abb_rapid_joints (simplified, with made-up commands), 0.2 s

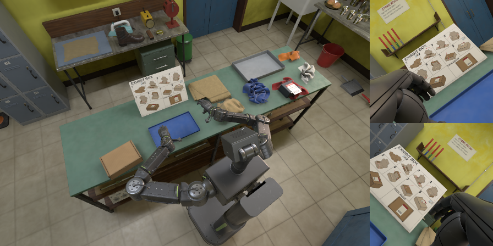R joints 42 49 -47 123 10 -70 59, 573 -184 1013, 50 1 -87, 87 1 50, 61, tips 12 3 105, 17 77 106, 4 77 105, -10 77 102, -23 78 90. L joints 79 55 -90 124 25 -54 82, 546 120 998, 33 -23 -91, -92 15 -37, 44, tips 13 -11 104, 18 -67 105, 4 -68 105, -10 -69 102, -23 -70 92. Torso joints 727. Base. Camera -81 372 2177, 45 -28 -85, -55 -83 -1
T_ROB_R: MoveAbsJ [42.2,48.9,-46.9,123.4,10.2,-70.1,59.2], v10, fine, tool0;
T_ROB_R: g_MoveTo 61.4;
T_ROB_R: Set_thumb [12.4,2.9,104.7];
T_ROB_R: Set_index [17.2,77.0,105.7];
T_ROB_R: Set_middle [3.6,76.6,105.4];
T_ROB_R: Set_ring [-10.3,76.9,102.4];
T_ROB_R: Set_little [-22.9,78.0,90.2];
T_ROB_L: MoveAbsJ [79.2,55.2,-90.2,123.5,24.6,-54.1,82.0], v10, fine, tool0;
T_ROB_L: g_MoveTo 43.6;
T_ROB_L: Set_thumb [12.8,-11.3,104.4];
T_ROB_L: Set_index [17.9,-67.3,105.3];
T_ROB_L: Set_middle [3.6,-67.8,105.1];
T_ROB_L: Set_ring [-10.1,-68.7,102.0];
T_ROB_L: Set_little [-22.9,-69.7,91.6];
Set_torso [726.5];
Set_base [0.0,0.0,0.0];

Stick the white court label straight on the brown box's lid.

T_ROB_R: MoveAbsJ [42.3,48.8,-46.9,123.5,10.1,-70.2,59.2], v400, fine, tool0;
T_ROB_R: Set_thumb [12.5,1.9,104.7];
T_ROB_R: Set_index [17.2,76.9,105.8];
T_ROB_R: Set_middle [3.6,76.8,105.4];
T_ROB_R: Set_ring [-10.3,77.5,102.4];
T_ROB_R: Set_little [-22.9,78.6,90.3];
T_ROB_L: MoveAbsJ [79.1,55.3,-90.2,123.5,24.6,-54.1,82.0], v400, fine, tool0;
T_ROB_L: g_MoveTo 43.5;
T_ROB_L: Set_thumb [12.9,-11.0,104.4];
T_ROB_L: Set_index [17.8,-67.0,105.4];
T_ROB_L: Set_middle [3.6,-67.0,104.6];
T_ROB_L: Set_ring [-10.2,-69.2,102.0];
T_ROB_L: Set_little [-23.0,-70.5,91.5];
Set_base [-8.7,-63.0,-1.1];
